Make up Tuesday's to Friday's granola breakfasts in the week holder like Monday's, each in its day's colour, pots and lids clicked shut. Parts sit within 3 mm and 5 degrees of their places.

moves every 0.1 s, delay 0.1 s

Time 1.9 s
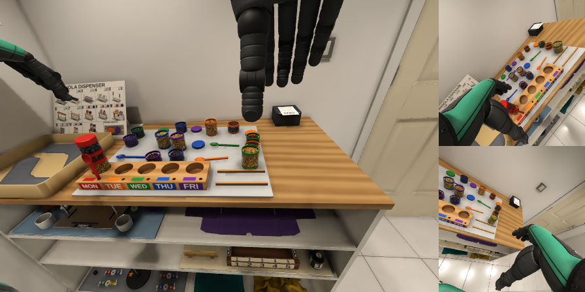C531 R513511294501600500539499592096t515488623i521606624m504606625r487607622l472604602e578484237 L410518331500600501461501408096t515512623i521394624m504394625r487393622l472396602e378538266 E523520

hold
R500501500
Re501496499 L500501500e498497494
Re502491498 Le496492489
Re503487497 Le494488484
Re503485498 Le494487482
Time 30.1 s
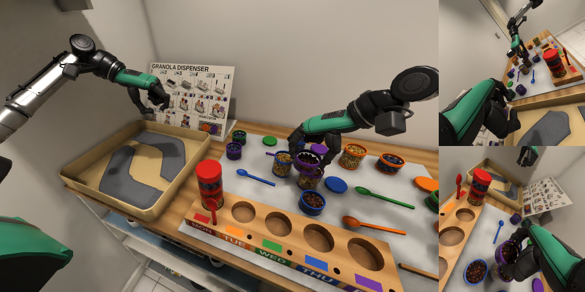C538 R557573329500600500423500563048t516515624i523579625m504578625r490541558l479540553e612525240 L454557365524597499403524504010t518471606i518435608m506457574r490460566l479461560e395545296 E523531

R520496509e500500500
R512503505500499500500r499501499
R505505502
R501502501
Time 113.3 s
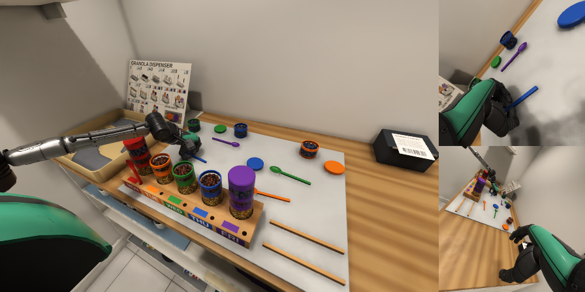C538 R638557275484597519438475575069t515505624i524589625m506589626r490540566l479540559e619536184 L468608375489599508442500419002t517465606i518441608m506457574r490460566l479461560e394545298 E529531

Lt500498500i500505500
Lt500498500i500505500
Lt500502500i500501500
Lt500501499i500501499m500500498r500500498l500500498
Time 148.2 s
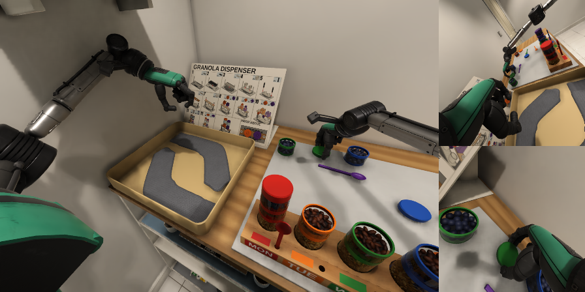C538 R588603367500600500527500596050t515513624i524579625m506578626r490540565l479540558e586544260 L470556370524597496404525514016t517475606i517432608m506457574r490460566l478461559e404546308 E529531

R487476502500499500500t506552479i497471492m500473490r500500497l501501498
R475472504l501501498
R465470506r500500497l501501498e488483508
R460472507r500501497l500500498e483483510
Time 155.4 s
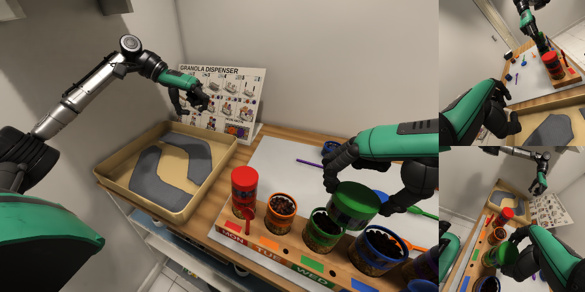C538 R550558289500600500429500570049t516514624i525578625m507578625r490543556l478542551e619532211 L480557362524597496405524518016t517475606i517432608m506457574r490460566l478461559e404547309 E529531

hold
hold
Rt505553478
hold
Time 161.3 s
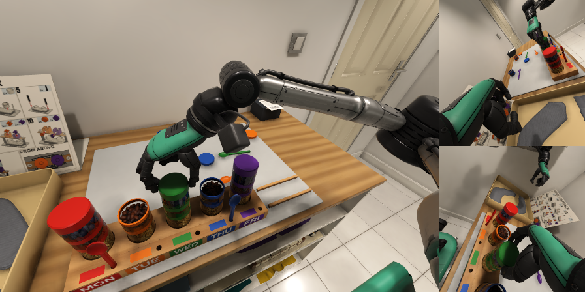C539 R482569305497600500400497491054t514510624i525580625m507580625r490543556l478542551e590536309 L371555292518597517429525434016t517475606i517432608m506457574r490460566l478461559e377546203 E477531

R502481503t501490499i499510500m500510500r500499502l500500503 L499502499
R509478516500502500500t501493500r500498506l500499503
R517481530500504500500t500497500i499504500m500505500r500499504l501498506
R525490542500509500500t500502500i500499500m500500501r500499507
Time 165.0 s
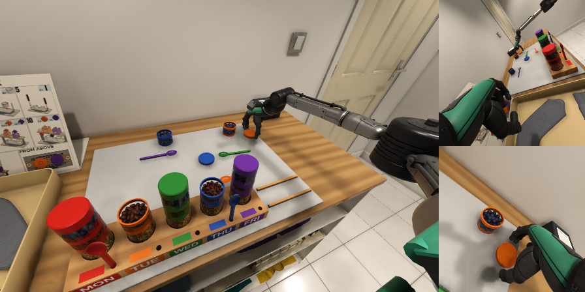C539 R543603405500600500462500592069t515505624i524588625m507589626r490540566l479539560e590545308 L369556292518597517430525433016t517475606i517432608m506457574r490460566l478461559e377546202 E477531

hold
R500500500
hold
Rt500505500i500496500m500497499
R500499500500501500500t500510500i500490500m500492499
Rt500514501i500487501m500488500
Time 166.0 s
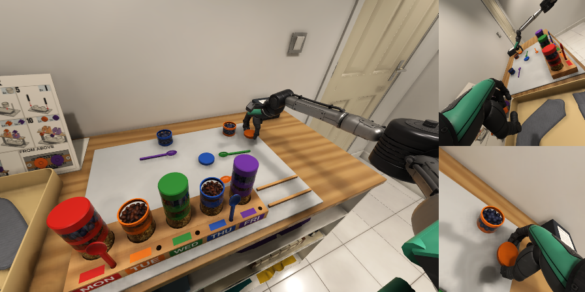C539 R543603405500600500464500593054t515510624i524579626m507578626r490540566l479539560e590545308 L369556292518597517430525433016t517475606i517432608m506457574r490460566l478461559e377546202 E477531

R500491500t506555479i497474494m499478492
R498480500t505552480i497474494m499477492r500500497l501501497
R490467501500499500500t506553479i497471493m499474491r500500497
R480460502l501501498
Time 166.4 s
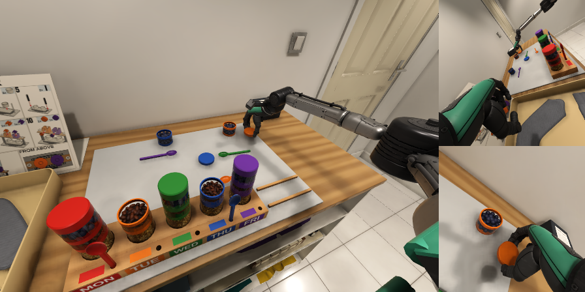C539 R542600405499600500465499594050t515515624i524580625m506579625r490540563l479540557e590544308 L369556292518597517430525433016t517475606i517432608m506457574r490460566l478461559e377546202 E477531

R467461504499499499500t505552478r500500497l500500498
R459468505499499499500
R457478505r500501497l500500498
R464487504500499500500e474492510
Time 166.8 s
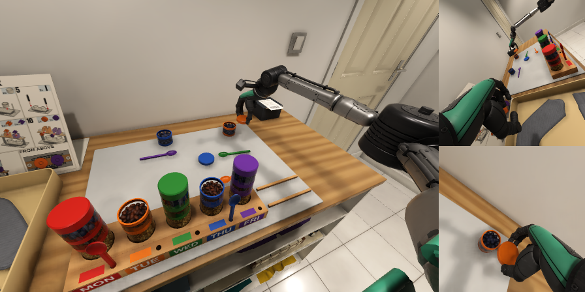C539 R531585407500600500464500593049t515515624i524579625m505579625r490540560l479540554e583540312 L369556292518597517430525433016t517475606i517432608m506457574r490460566l478461559e377546202 E477531

R476498503i497470492r500501498l500501498
R487504501501499500500
R495507500r500501498
hold
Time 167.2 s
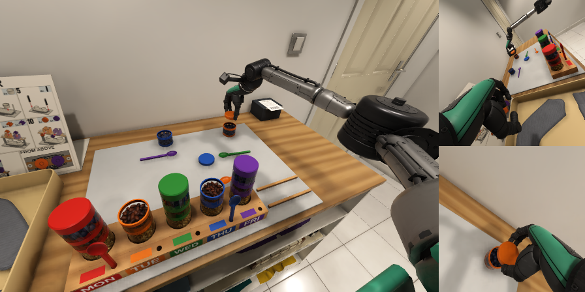C539 R519584408500600500463500593049t515515624i523579625m505579625r490541557l478541552e575539316 L369557292518597517430525433016t517475606i517432608m506457574r490460566l478461559e377546202 E477531

hold
Rr499502499l500501499
R500501499
R500508498
R500515496
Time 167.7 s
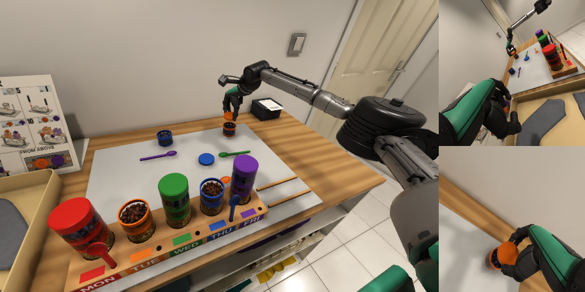C539 R519584408500600500462500593049t515515624i523579625m505579625r490543556l478542551e575540315 L369557292518597517430525433016t517475606i517432608m506457574r490460566l478461559e377546202 E477531

R501519496
R501518498
R500514500
R500512500
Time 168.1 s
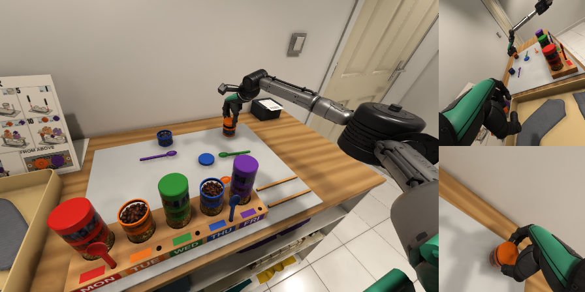C539 R519592407500600500462500593049t515515624i523579625m505579625r489543555l478542551e576543315 L369557292518597517430525433016t517475606i517432608m506457574r490460566l478461559e377546202 E477531

R500513500
R500516499
R500521499
R501525499
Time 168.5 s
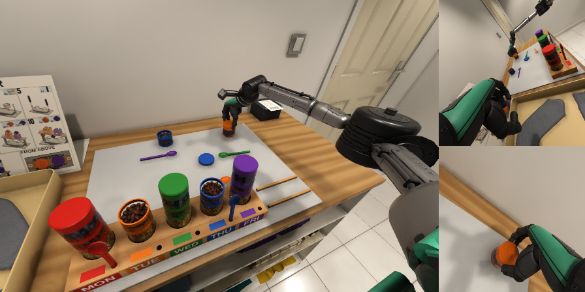C538 R519594408499600502463498593049t514515624i523579625m505579625r489543555l478542551e575544316 L369557292518597517430525433016t517475606i517432608m506457574r490460566l478461559e377546203 E477531

R501525500
R501522499
R501516499
R501509499
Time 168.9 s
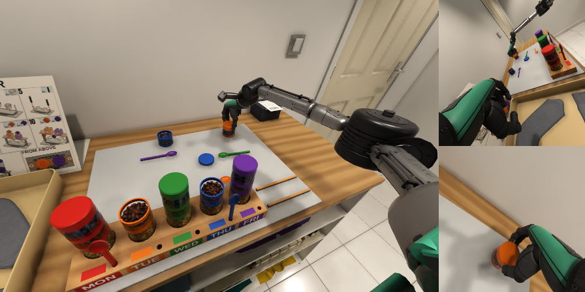C538 R519595409499600503463497593049t513514624i523579625m505578624r489543555l478542551e575545316 L369557292518597517430525433016t517475606i517432608m506457574r490460566l478461559e377546203 E477531

R501501499
R501493499
R500488499e500491501
R500486499
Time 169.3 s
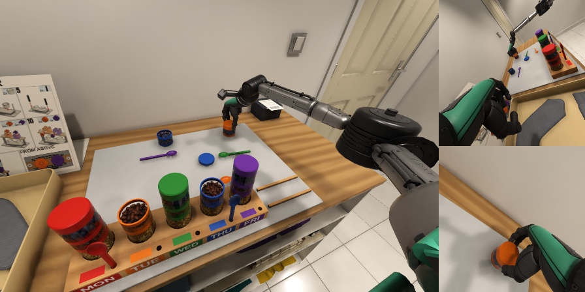C539 R519593407500600500463500593049t513514624i523579625m505578625r489543555l478542551e576543315 L369557292518597517430525433016t517475606i517432608m506457574r490460566l478461559e377546202 E477531

R500490499
hold
hold
hold
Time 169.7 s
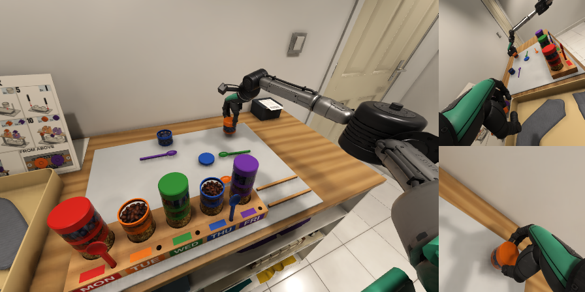C539 R519590407500600500462500593049t513514624i523579625m505578625r489543555l478542551e576541315 L369556292518597517430525433016t517475606i517432608m506457574r490460566l478461559e377546202 E477531

hold
hold
R498491496
R496483490
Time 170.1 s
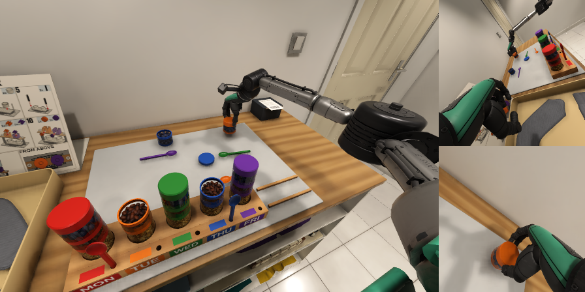C539 R519590407500600500462500593049t513514624i523579625m505578625r489543555l478542551e576541315 L369556292518597517430525433016t517475606i517432608m506457574r490460566l478461559e377546202 E477531

R490476478500499500500
R484474466499498500500
R479473457499497500500
R478474454499497500500
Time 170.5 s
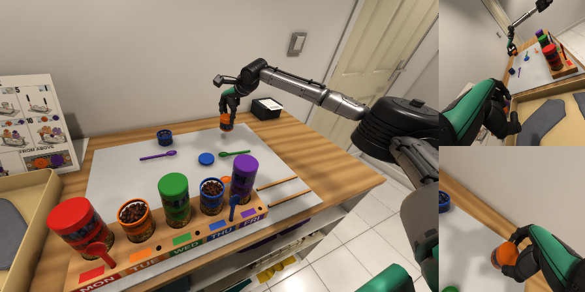C539 R513579395500600500460500592049t513514624i523579625m505578625r489543555l478542551e582538313 L369556292518597517430525433016t517475606i517432608m506457574r490460566l478461559e377546202 E477531

R477476452499497500500
R477477451499496500500e508490496
R476478450499496500500e507489496
R476478451499496500500
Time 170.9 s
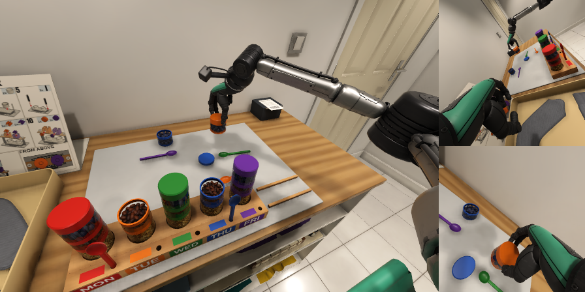C539 R503570375500600500456500590049t513514624i523579625m505578625r489543555l478542551e586534310 L369556292518597517430525433016t517475606i517432608m506457574r490460566l478461559e377546202 E477531

R476479451499496500500
R476478451499496500500
R476478450499496500500
R476478450499496500500
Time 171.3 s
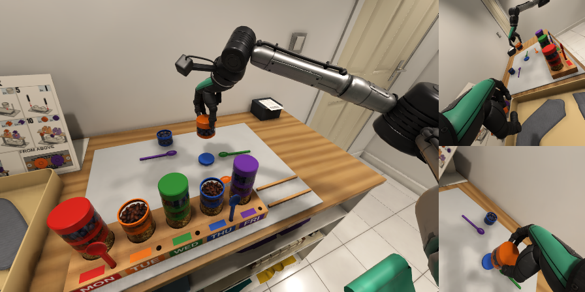C539 R493561356500600500452500588049t513514624i523579625m505578625r489543555l478542551e585531311 L369556292518597517430525433016t517475606i517432608m506457574r490460566l478461559e377546202 E477531

R476478451500496500500e488486504
R476478451500496500500
R477479451499496500500
R477479451499496500500
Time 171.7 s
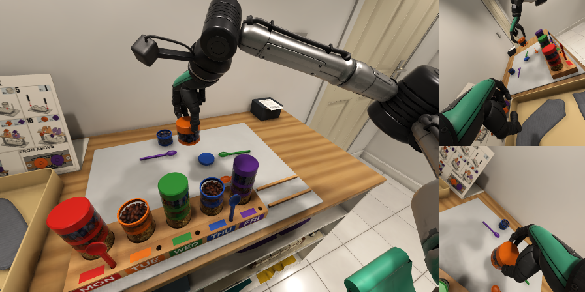C539 R484552336500600500447500585049t513514624i523579625m505578625r489543555l478542551e580525313 L369556292518597517430525433016t517475606i517432608m506457574r490460566l478461559e377546202 E477531

R477479451499497500500
R476480451499497500500
R476484450500496500500e469479502
R476490449500496499500
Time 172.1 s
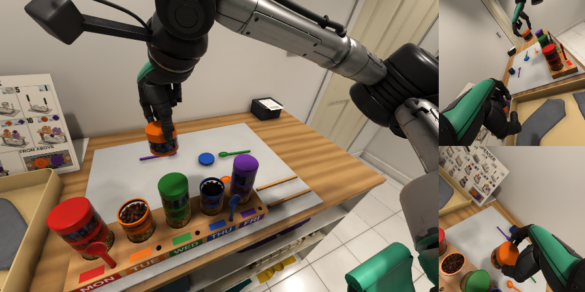C539 R475545318500600500444500583049t513514624i523579625m505578625r489543555l478542551e571521314 L369556292518597517430525433016t517475606i517432608m506457574r490460566l478461559e377546202 E477531

R477501451499496499500
R479514455499497500500
R485525468
R491530481
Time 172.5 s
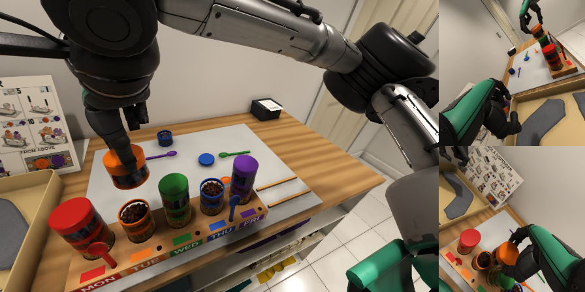C539 R465548300500600500440500580049t513514624i523579625m505578625r489543555l478542551e558515316 L369557292518597517430525433016t517475606i517432608m506457574r490460566l478461559e377546202 E477531

R496526492
R499519497
R501509499500499500500
hold
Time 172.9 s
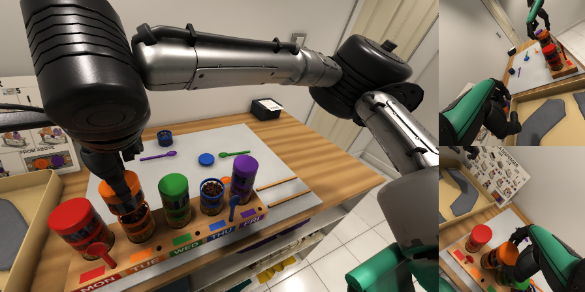C539 R464558296500600500439500580049t513514624i523579625m505578625r489543555l478542551e554519317 L369557292518597517430525433016t517475606i517432608m506457574r490460566l478461559e377546202 E477531

hold
hold
R499507502500500501500
R498515504501500501500e501505501
R498520504502500501500e501504501
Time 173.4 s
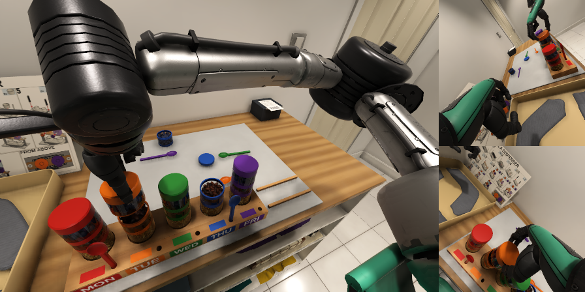C539 R463560297500600500439500579049t513514624i523579625m505578625r489543555l478542551e554521317 L369557292518597517430525433016t517475606i517432608m506457574r490460566l478461559e377546202 E477531

R498519502e500507502
R499516501e499509502
R500511500e500505501
R501511499
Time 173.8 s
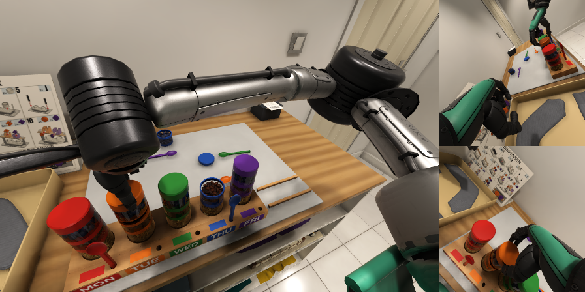C539 R463567298499600502439498579049t513514624i523579625m505578625r489543555l478542551e554523317 L369556292518597517430525433016t517475606i517432608m506457574r490460566l478461559e377546202 E477531

R500512499
R501514500
R501517500
R500517500
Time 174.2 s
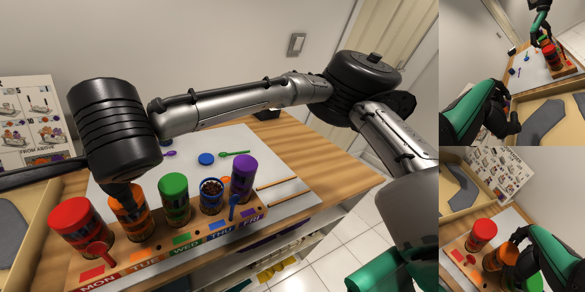C539 R462568298497600503439496579049t513514624i523578625m505578624r489543555l478542551e554524318 L369556292518597517430525433016t517475606i517432608m506457574r490460566l478461559e377546203 E477531

R500515500
R501508501
R501501501
R500495500499500499500
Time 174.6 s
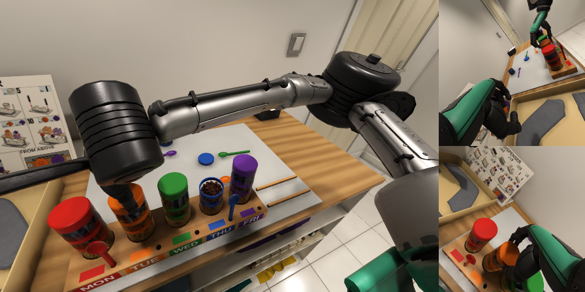C539 R463568298498600502439497579049t513514624i523578625m505578624r489543555l478542551e554524318 L369557292518597517430525433016t517475606i517432608m506457574r490460566l478461559e377546202 E477531

R500491500
R501491499
hold
hold
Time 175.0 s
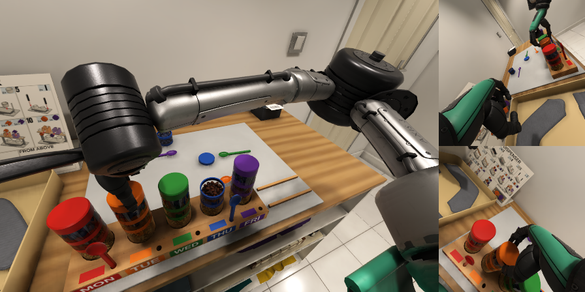C539 R463566297498600502439497579049t513514624i523578625m505578624r489543555l478542551e554523317 L369556292518597517430525433016t517475606i517432608m506457574r490460566l478461559e377546202 E477531

hold
R500502500
R500505500
R500506499
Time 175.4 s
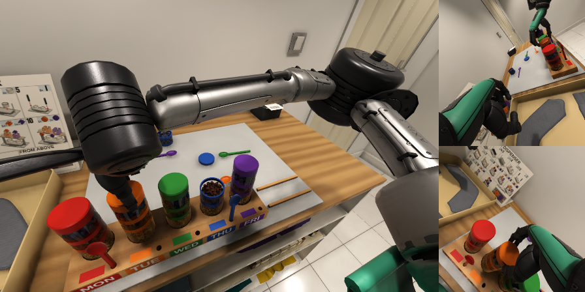C539 R463566298498600502439497579049t513514624i523578625m505578624r489543555l478542551e554523317 L369556292518597517430525433016t517475606i517432608m506457574r490460566l478461559e377546202 E477531

R500505499
hold
hold
R501502500t505542487i498478495m500480494
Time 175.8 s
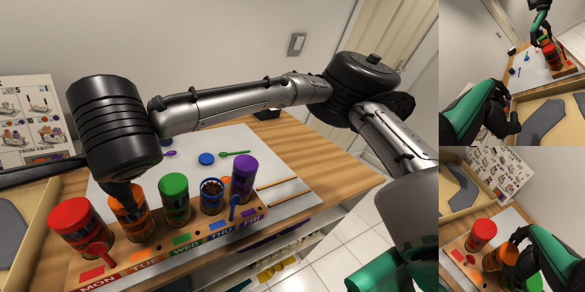C539 R463568298498600502439497579049t513514624i523578625m505578624r489543555l478542551e554524318 L369556292518597517430525433016t517475606i517432608m506457574r490460566l478461559e377546202 E477531

R501502500500501500500t501515498i500493499m500493499
R500502500500502499500t500499500i500501500m500501500
R500502500500502499500t500499500
R500501500499502500500t500499500i500502500m500502500
R500499501499502500500t500499500i500502500m500502500
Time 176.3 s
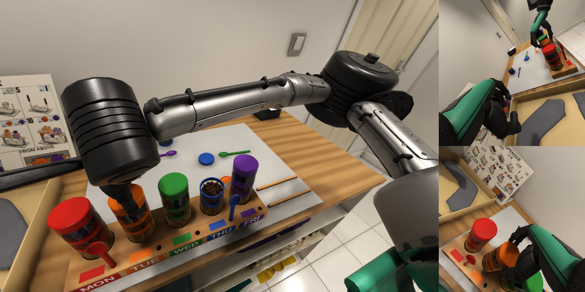C539 R463568297499600502441497581055t512510624i523580625m505580625r489543555l478542551e553524318 L369556292518597517430525433016t517475606i517432608m506457574r490460566l478461559e377546202 E477531

R500491501500501500500t501496499i500506500m500506500r500499501l500499501e499492498
R502482503t502490499i500511500m500511500r500499502l501497503
R508478515t502493500i500509500m501509500r500498506l501497504
R515480529t502498501i500504501m501504501r500499504l500499504
